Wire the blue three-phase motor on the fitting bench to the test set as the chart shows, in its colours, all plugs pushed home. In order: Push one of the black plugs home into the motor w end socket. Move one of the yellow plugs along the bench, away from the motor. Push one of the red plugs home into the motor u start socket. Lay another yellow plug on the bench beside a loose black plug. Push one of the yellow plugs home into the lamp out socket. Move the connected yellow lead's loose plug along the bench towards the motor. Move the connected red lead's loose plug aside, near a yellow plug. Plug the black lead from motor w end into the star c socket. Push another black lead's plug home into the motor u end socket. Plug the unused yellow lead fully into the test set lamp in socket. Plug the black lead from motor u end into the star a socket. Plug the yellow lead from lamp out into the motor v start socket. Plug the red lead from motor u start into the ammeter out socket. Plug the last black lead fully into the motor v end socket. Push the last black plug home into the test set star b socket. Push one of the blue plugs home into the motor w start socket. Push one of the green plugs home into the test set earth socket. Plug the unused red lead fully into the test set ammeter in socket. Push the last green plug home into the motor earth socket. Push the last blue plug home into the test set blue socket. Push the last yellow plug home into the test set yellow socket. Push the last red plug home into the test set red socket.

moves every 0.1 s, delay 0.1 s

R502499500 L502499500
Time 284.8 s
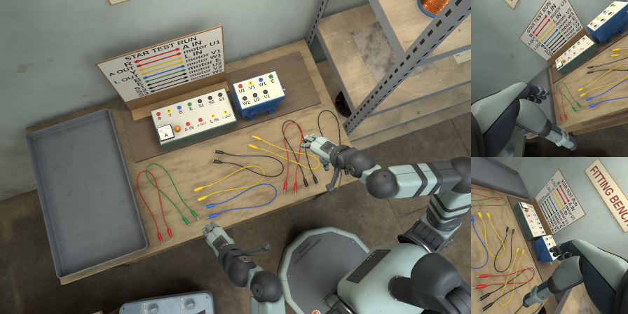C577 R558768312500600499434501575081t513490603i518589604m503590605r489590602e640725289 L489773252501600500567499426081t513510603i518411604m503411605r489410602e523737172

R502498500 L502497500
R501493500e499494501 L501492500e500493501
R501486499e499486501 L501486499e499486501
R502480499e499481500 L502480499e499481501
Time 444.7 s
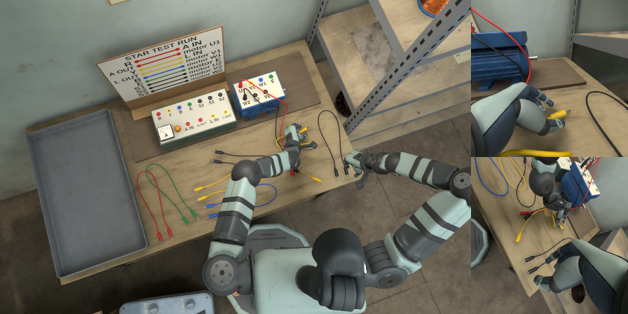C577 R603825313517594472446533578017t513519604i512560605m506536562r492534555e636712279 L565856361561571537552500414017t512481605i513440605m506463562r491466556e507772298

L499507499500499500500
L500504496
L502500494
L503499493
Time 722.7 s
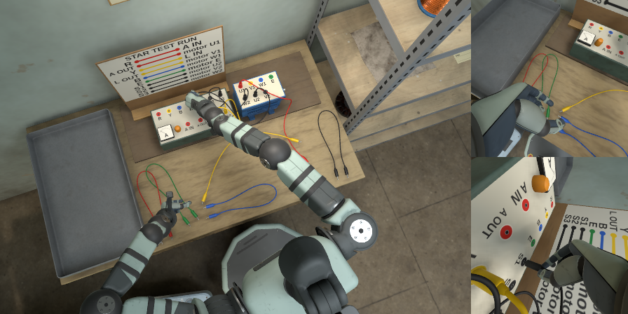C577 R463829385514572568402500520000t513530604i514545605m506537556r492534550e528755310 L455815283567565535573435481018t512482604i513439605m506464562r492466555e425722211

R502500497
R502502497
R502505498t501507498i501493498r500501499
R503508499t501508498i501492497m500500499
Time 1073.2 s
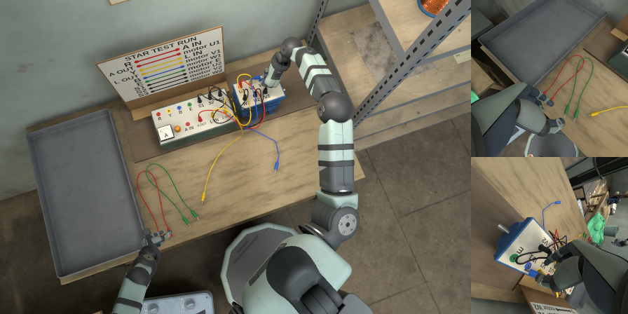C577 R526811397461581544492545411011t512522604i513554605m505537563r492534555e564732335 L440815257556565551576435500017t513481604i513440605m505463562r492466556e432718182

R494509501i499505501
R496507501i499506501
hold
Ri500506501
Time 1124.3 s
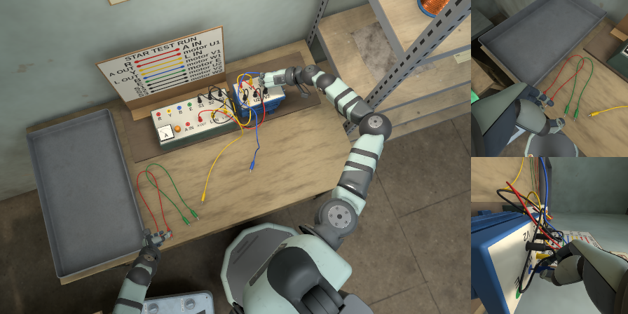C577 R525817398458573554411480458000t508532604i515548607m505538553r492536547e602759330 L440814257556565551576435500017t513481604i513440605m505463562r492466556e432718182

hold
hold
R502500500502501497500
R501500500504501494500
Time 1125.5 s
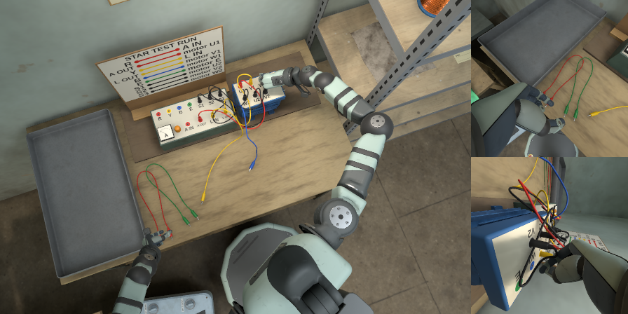C577 R525818399466572560410493457000t508543600i516533601m505538553r492536547e602758330 L440814257556565551576435500017t513481604i513440605m505463562r492466556e432718182

hold
hold
hold
hold
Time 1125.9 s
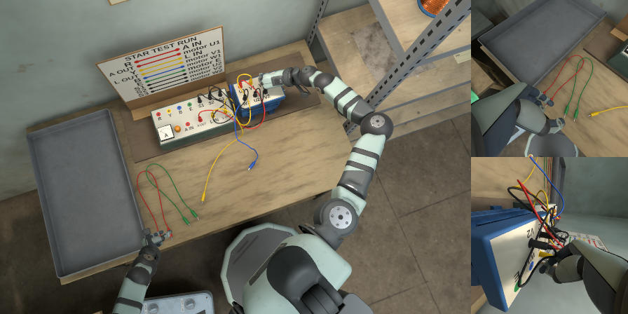C577 R525817399466572560410493457000t508543600i516533601m505538553r492536547e602758330 L440814257556565551576435500017t513481604i513440605m505463562r492466556e432718182

Rt505502500i501500501m500501498r500501498
Rt504494503i500508504r500501499
Rt503494502m500500501r500500501
R500497499t504499500i500501500m500499503r500499503
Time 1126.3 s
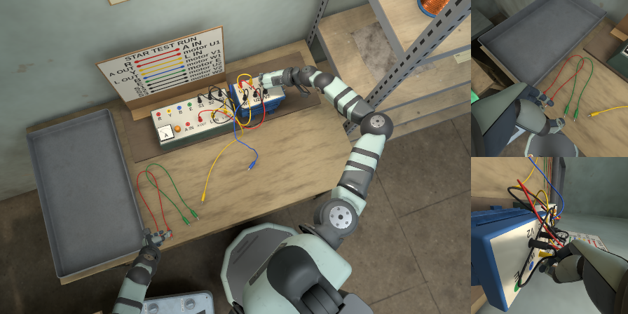C577 R525817399466572560410493457000t508542601i517536603m505539551r492537546e602758330 L440814257556565551576435500017t513481604i513440605m505463562r492466556e432718182

R499489498t504496501i500503501m500499504r500499504
R498478496500501500500t504487503i499513503m500498506r500498505
R495469492494503499500t504479503i498522503m500499507r500498506
R492465487488505498500t503479503i498522503m500499506r500499506
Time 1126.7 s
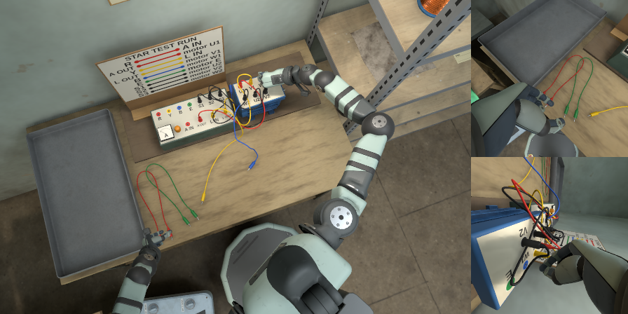C577 R525813399466572560410493457000t508539601i517538603m505537556r492535550e603757329 L440814257556565551576435500017t513481604i513440605m505463562r492466556e432718182

R487467481485507497500i498514501m500500504
R482472476484507497500t500495500i498505500
R479480473483507497500
R478487471483507498500t501500500
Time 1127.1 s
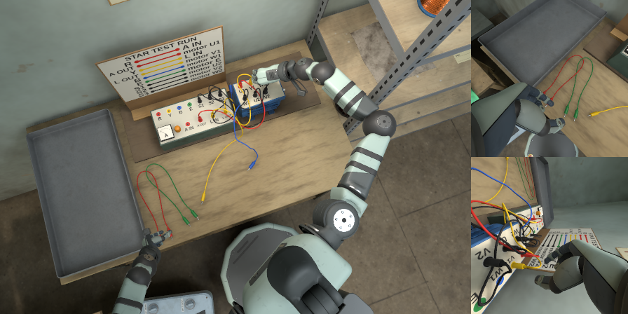C577 R519800391473584547406488468016t511519604i514560606m505536562r492534556e602752330 L440814257556565551576435500017t513481604i513440605m505463562r492466556e432718182

R477493470484507498500i499500499
R477498469484507498500
R477505469484507497500
R478511471484507497500
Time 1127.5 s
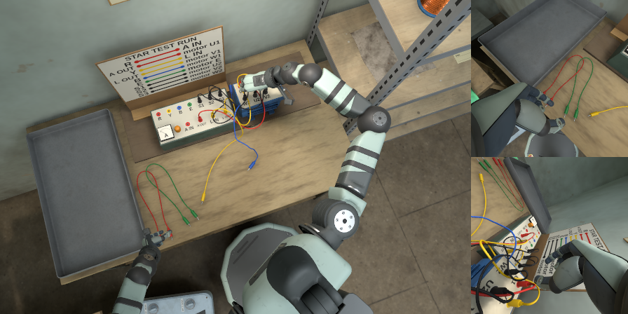C577 R509797378480594526403485482017t512519604i513560605m505536562r492534556e597750332 L440814257556565551576435500017t513481604i513440605m505463562r492466556e432718182

R482517476485507498500e486505506
R486520482486506499500e487507505
R492519489490504499500e489507504
R496515494494502499500
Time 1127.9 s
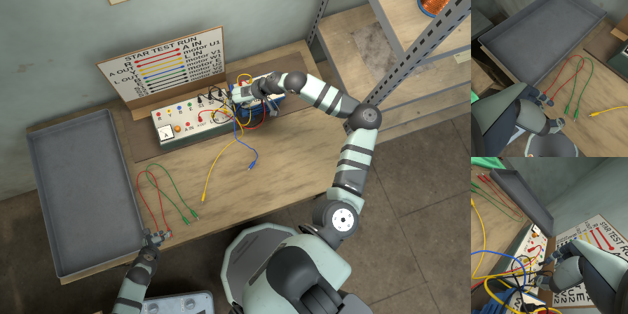C577 R501804367485599506401486496017t512519604i513560605m505536562r492534556e591751335 L440815257556565551576435500017t513481604i513440605m505463562r492466556e432718182

R499510496497501500500
hold
R501499499
R501499499500500500500
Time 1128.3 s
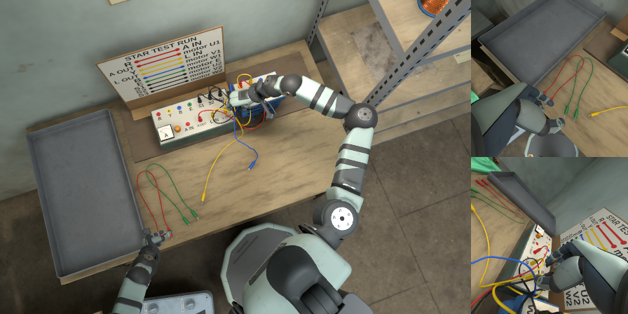C577 R500809365486599500401486499017t512519604i513560605m505536562r492534556e590752335 L440814257556565551576435500017t513481604i513440605m505463562r492466556e432718182

hold
R500499499
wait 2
R500503499t500501500
R499508499t500504500i500496500
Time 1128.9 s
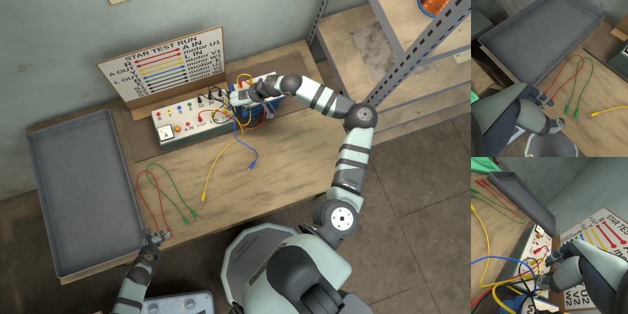C577 R500809366486599500401486499017t512519604i513560605m505536562r492534556e590752335 L440815257556565551576435500017t513481604i513440605m505463562r492466556e432718182

R498513499t501504500r500500499
R497516499t500501500i500500501
R497517499i500501500
R498515499t501505499i501494499m500500499
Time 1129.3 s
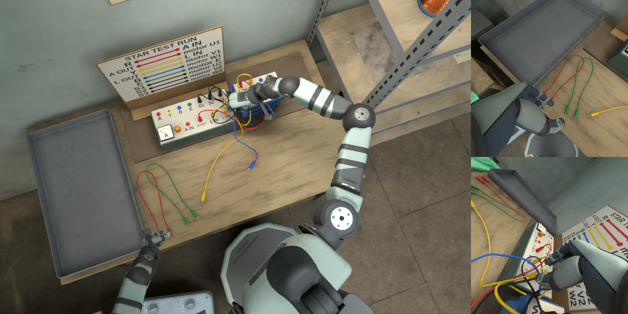C577 R499814366486599500401486499012t513522604i513557605m505536562r492534555e589754336 L440814257556565551576435500017t513481604i513440605m505463562r492466556e432718182

R498511499t500501500i500498500m500501500
R499507499t500503499i500496499
R500503499t500498500i500502500m500500501r500500501
Ri500501500
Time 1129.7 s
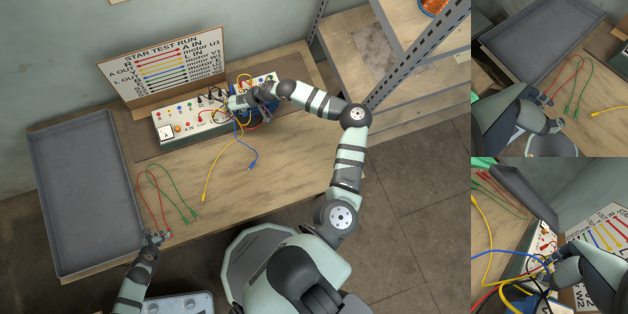C577 R498820366486599500401486499009t513524604i513555605m506537562r492534555e587756336 L440815257556565551576435500017t513481604i513440605m505463562r492466556e432718182

Rt500498501
Rt500502501i500498501
Rt500504500i500496500
Rt500505500i500495500
